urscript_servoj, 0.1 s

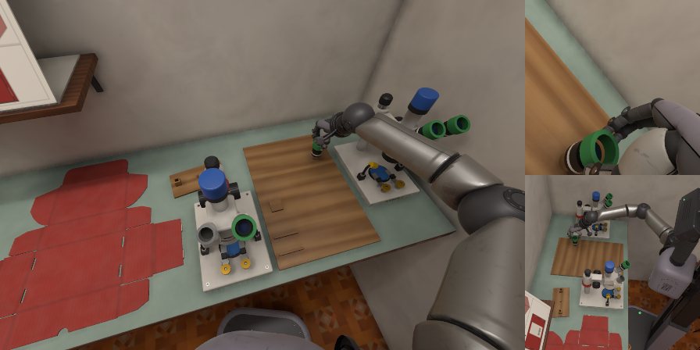R joints 89 43 84 80 -103 -48 22, 633 -135 80, 1 0 -100, 94 34 1, 29, tips 13 18 104, 20 61 106, 6 59 105, -9 37 47. Torso joints 726. Base. Camera 124 5 589, 59 5 -81, 8 -100 0
servoj([1.5495, 0.7502, 1.4684, 1.3881, -1.8003, -0.8357, 0.3881])
rq_move(162)
set_thumb([0.013, 0.018, 0.104])
set_index([0.020, 0.061, 0.106])
set_middle([0.006, 0.059, 0.105])
set_ring([-0.009, 0.037, 0.047])
set_torso([0.726])
set_base([0.000, 0.000, 0.0000])

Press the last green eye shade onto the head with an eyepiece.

servoj([1.5394, 0.7485, 1.4606, 1.3862, -1.8098, -0.8196, 0.3941])
rq_move(210)
set_thumb([0.018, 0.058, 0.085])
set_index([0.017, 0.037, 0.098])
set_middle([0.005, 0.039, 0.096])
set_base([0.000, 0.000, -0.0001])
